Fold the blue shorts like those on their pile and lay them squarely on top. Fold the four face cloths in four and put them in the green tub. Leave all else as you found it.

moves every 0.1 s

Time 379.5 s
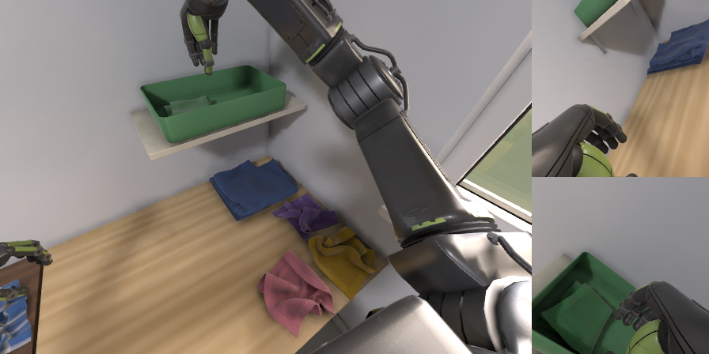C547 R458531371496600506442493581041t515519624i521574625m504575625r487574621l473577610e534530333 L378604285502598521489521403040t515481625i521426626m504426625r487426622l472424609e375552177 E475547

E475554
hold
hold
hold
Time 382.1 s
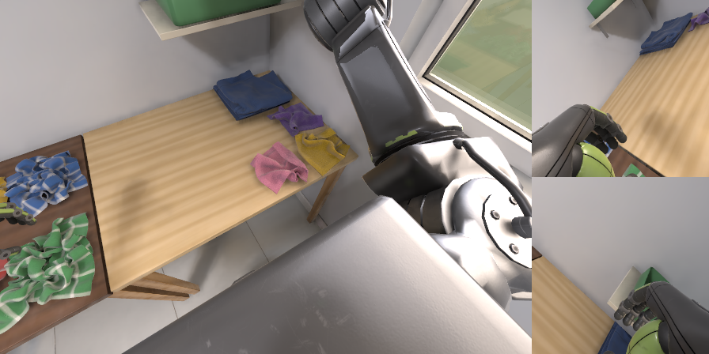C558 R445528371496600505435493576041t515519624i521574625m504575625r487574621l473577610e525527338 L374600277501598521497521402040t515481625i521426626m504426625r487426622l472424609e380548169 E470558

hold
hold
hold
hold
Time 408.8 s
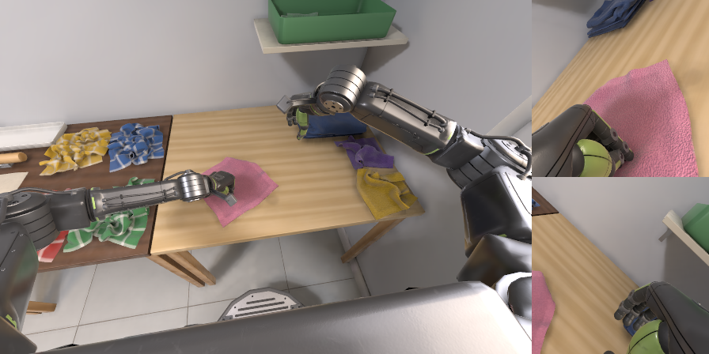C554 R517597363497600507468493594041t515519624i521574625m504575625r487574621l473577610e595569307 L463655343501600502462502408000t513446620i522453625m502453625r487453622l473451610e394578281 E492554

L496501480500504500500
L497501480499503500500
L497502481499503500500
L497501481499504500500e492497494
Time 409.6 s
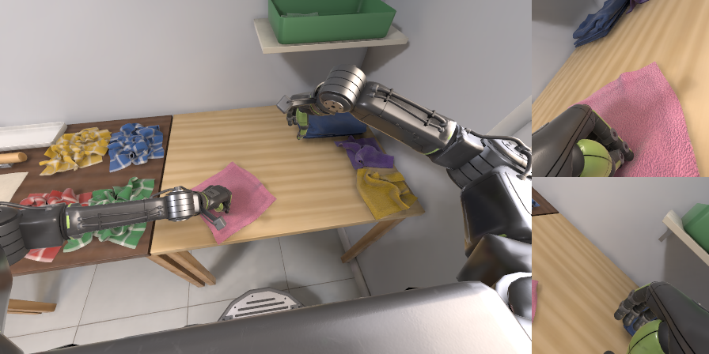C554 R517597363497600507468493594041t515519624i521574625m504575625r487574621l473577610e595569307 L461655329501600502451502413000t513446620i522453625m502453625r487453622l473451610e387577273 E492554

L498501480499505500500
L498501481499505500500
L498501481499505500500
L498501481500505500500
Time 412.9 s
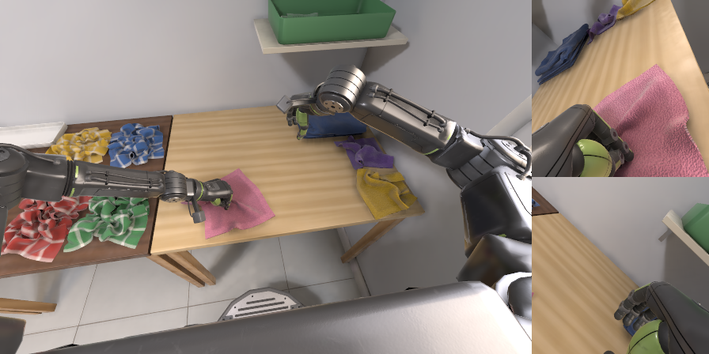C554 R517597364497600507468493594041t515519624i521574625m504575625r487574621l473577610e595569307 L461656334502600501419502441000t513446620i522453624m503454624r487454622l473451610e397555290 E492554

L498502505
hold
hold
L498502499
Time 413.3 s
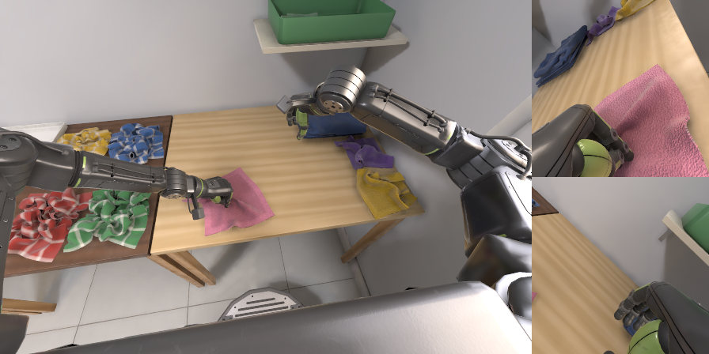C554 R517597364497600507468493594041t515519624i521574625m504575625r487574621l473577610e595569307 L461656336502600501418502442000t513446620i522453624m503454624r487454622l473451610e400552293 E492554

hold
R499501499500499500500t500487500i500513500m500512500r500513500l500512500 L498498499t504489495i498510496m502502499r499495501l498496501
R497505499t500480500i500520500m500517500r500519500l500519497 L497491499500498501500t502515504i501489502m500485503r498478504l495484503
R495509498500498500500m500517500r500516501 L497482499500496500500t500541506i501464503m499461503r499461502l497464501
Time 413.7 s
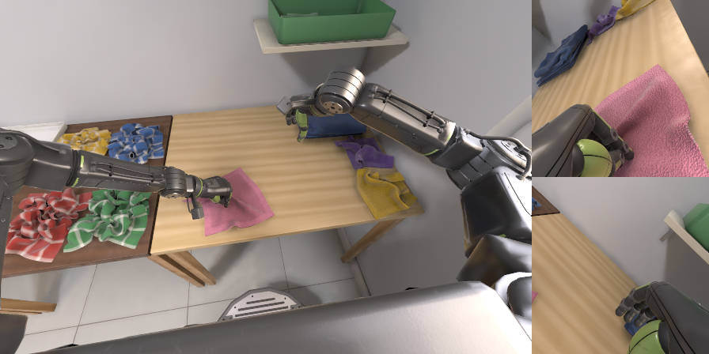C554 R517598363497600507467493594061t515509624i521585625m504584625r487585622l472589609e595569307 L460654335501600501419502441000t514446620i523451625m503451625r486447623l471447611e398551292 E492554

R493512497500497500500t500490500m500510500r500510500 L498474498500494500500t499550505i500459501m500456501r500463500l502464498
R492513497500497499500 L498473497500491500500t500546505m499468500r502477498l504471495
R492513498500496499500 L496476497500488500500t502526499i498483498m502487498r502490498
R492512498500496500500 L494478498500486500500i498491498m501494499r501492498l501491497
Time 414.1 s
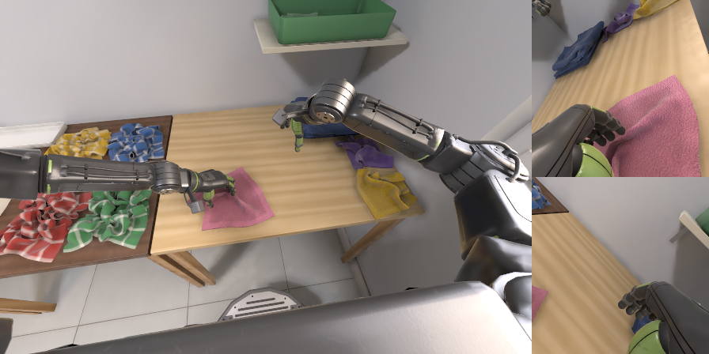C554 R514604363498600506462493592080t515499624i521594625m504594625r487595622l473596607e594572307 L459644335501600501428502431068t513494625i522411626m503410626r487411623l472409609e389552284 E492554

R492512498500496500500 L493479498501485500500
R492512498500496500500 L491480498501485500500r500496499
R493511498500496500500 L489481498501485499500
R493510498500496500500 L488482498501485499500
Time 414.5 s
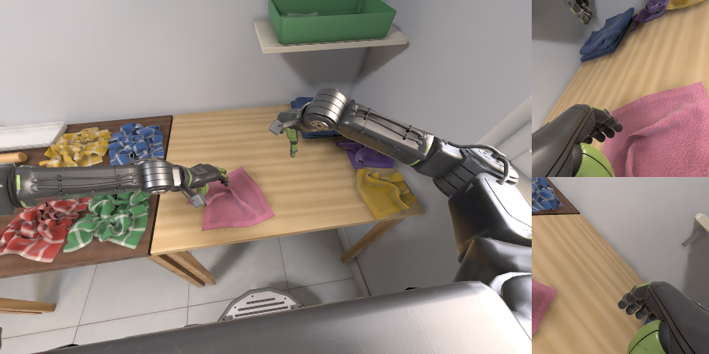C554 R510610362497600506457494590080t515499624i521594625m504594625r487595622l473596607e592575306 L455635335501600503445503416080t515501625i521406625m504406626r487405622l473406607e383555277 E492554

R493510498500496500500 L487484498500485500500
R492510498500496500500 L485484498500485500500
R493510498500497500500 L484486498501486500500
R493509498500497500500 L482488497501485500500
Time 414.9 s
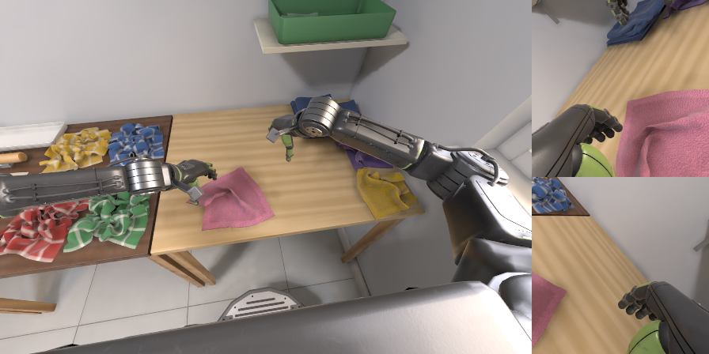C554 R507614362497600505452494587080t515499624i521594625m504594625r487595622l473596607e591577307 L448629334501600504466504406080t515501625i521406625m504406626r487405622l473406607e378555271 E492554

R493508498500496500500e497500502 L481489497500485500500
R493507498500496500500 L480491497500486500500
R494506498500496500500 L478493498501485500500e493496490
R494505498499496500500 L480495497501487500500
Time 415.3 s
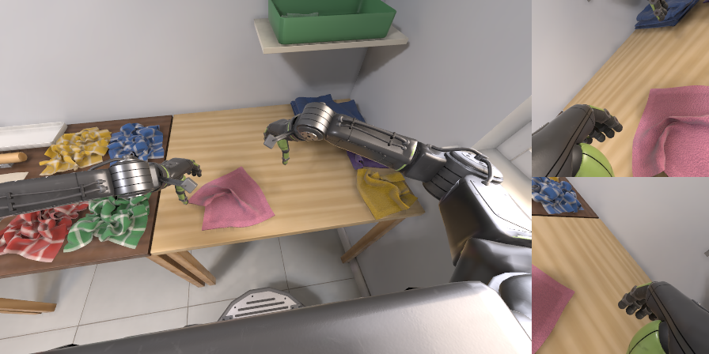C554 R504618361497600505446494584080t515499624i521594625m504594625r487595622l473596607e589577307 L439625333501600505488505401080t515501625i521406625m504406626r487405622l473406607e375554266 E492554

R496503499 L484497498500490500500
R498501499500499500500 L490498498500494500500
L496499498500497501500
L500499499
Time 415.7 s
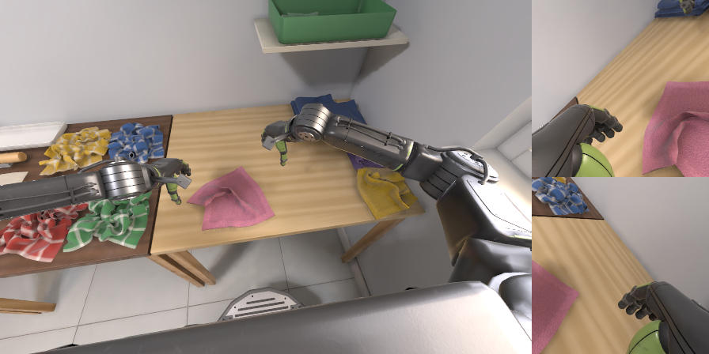C554 R503619361497600504444495583080t515499624i521594625m504594625r487595622l473596607e588578308 L434624333500600505499505400080t515501625i521406625m504406626r487405622l473406607e374554263 E492554

hold
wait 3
R501499499 L501499499
hold
hold
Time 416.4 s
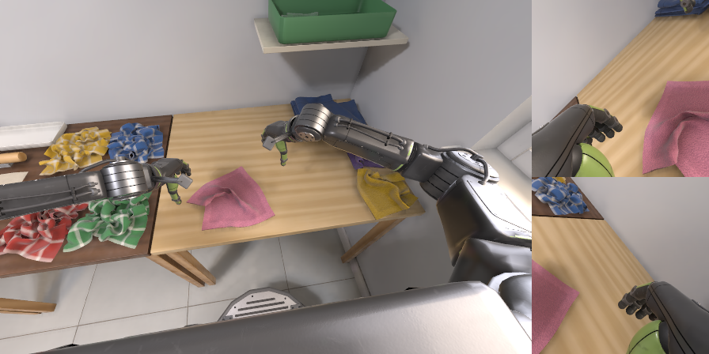C554 R503619361497600504444495583080t515499624i521594625m504594625r487595622l473596607e588578308 L434624333500600505499505400080t515501625i521406625m504406626r487405622l473406607e374554263 E492554

R495501500 L500501499499501500500
R487504500499500499500 L498502499498502500500
R480509500498501498500 L495504499497502500500
R476511501497501498500 L493506498496502501500
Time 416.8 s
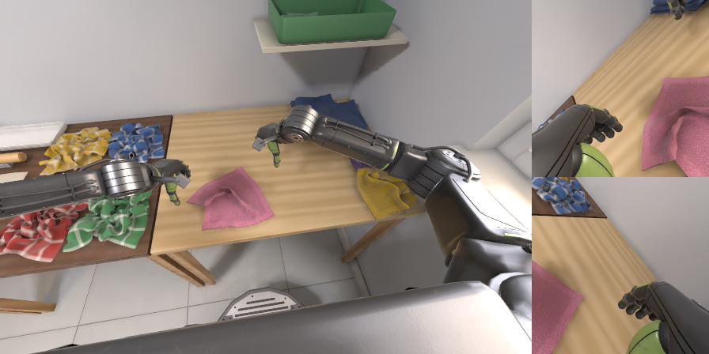C554 R496622361499600502445498583080t515499624i521594625m504594625r487595622l473596607e583579310 L433626332500600502496502400080t515501625i521406625m504406626r487405622l473406607e374553263 E492554

R474512500497501498500 L493508498495503501500
R476513500497501498500 L495509498496503501500
R479514500497501498500 L496511498496503501500
R481515500497501498500 L496512498495503501500
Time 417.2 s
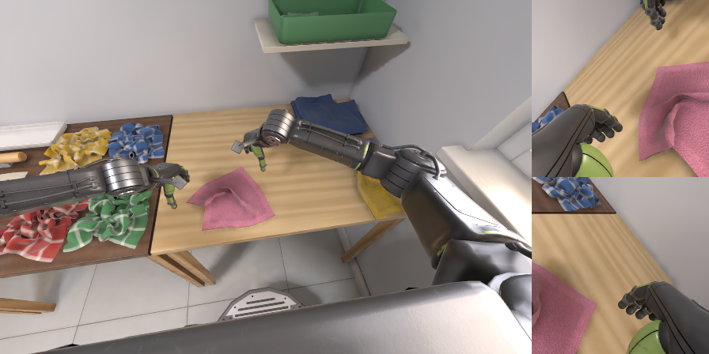C554 R486629361503600496446504584080t515499624i521594625m504594625r487595622l473596607e571582313 L430631332498600494491494401080t515501625i521406625m504406626r487405622l473406607e374553263 E492554

R483516500497501498500 L496512498495503501500
R485516500497501498500 L498513499496503501500
R487517500497501498500 L498514499496503501500
R489517500497501498500 L498514499496503501500
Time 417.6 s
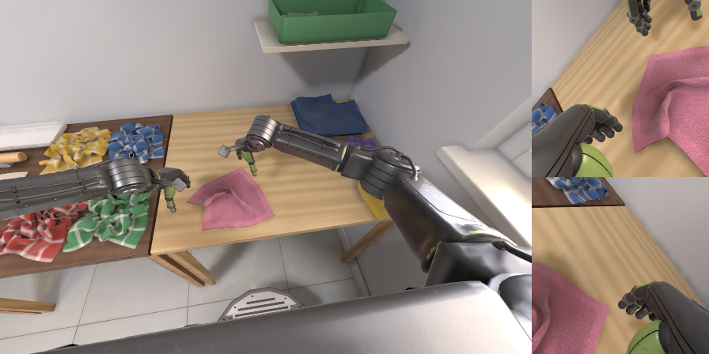C554 R480636361506599491448511585080t515499624i521594625m504594625r487595622l473596607e562584314 L429637331497599488487487402080t515501625i521406625m504406626r487405622l473406607e375555265 E492554

R491518500497501498500 L499515499495503501500
R493518500498501498500 L499516499495503501500e507500511
R496519500498501498500 L500516499496503501500e507502510
R498519500498501498500 L501516500497503501500e507506509
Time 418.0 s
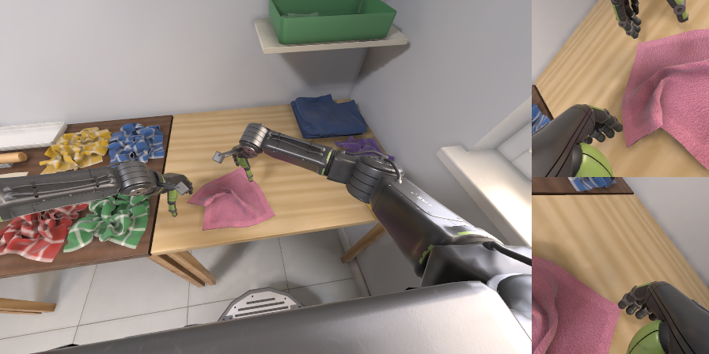C554 R477645361510599487449516585080t515499624i521594625m504594625r487595622l473596607e554587313 L428645331495598481482480404080t515501625i521406625m504406626r487405622l473406607e378556269 E492554

R500520499498500499500 L501518499e506509507
R501520499 L501519499
R502517499 L501516499
R501512499501500500500 L501511499
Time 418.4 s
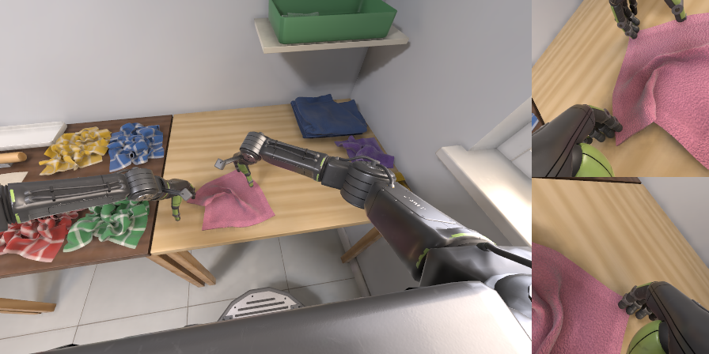C554 R477654361510598485449518584080t515499624i521594625m504594625r487595622l473596607e552589311 L428653331494598480482479404080t515501625i521406625m504406626r487405622l473406607e380560271 E492554

R501505499 L501505499
R501501499
Rm500501500 Lm501499500
Li501498501
L501502499
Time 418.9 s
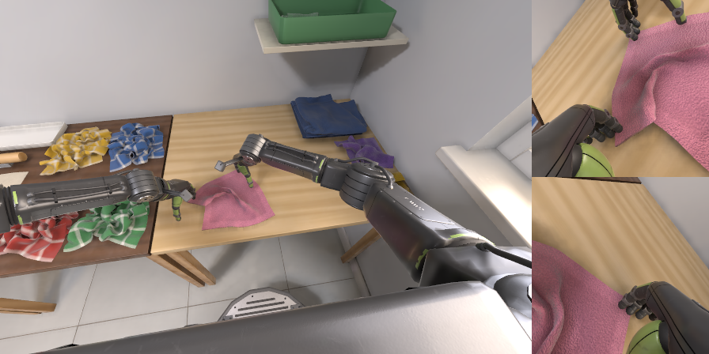C554 R476654362510599487449517585080t515499624i521594625m504594625r487595622l473596607e551590311 L428653332495598481482481404079t515501625i521407626m504406625r487405622l473406607e380561271 E492554

R502500501 L501502502
R504500503499501500500 L501502506
R507500506499502500500m500502500e500495503 L501503511498499501500i501495499
R508500509500502500500i500501501 L501503515498498501500i501494499
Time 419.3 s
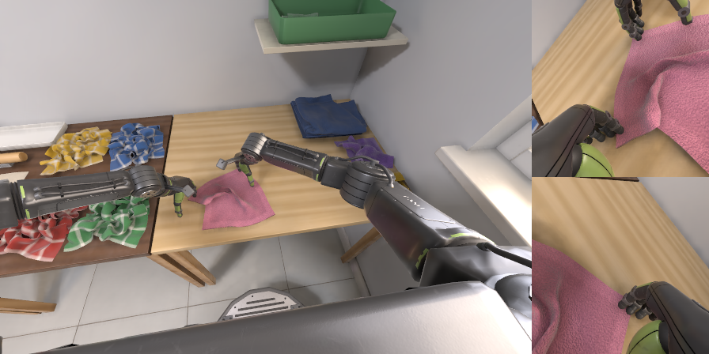C554 R478654364510599486451517585080t515499624i521594625m504594625r487595622l473596607e551589312 L428653336495598481482480404078t515501625i521411626m504406625r487405622l473406607e381561274 E492554

R509500510500502500500 L501502516499498501500i500492498
R509500508500502500500 L502502516i500491498
R509500507500502499500 L503502516499498501500i500491498
R509500508499502499500m499501501 L503502516i500492499
